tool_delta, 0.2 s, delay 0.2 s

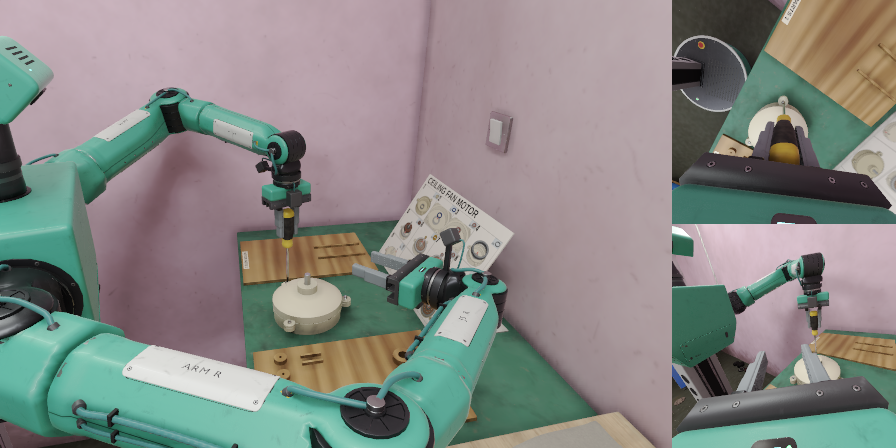R 69 388 693, -80 3 60, 60 0 80, 50. L -110 456 974, -1 100 -1, 80 1 60, 29. Base. Camera 651, 1 41 91, 100 -2 0

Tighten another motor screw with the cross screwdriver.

R500500500500500500500 L502500500499501396490 B500500500
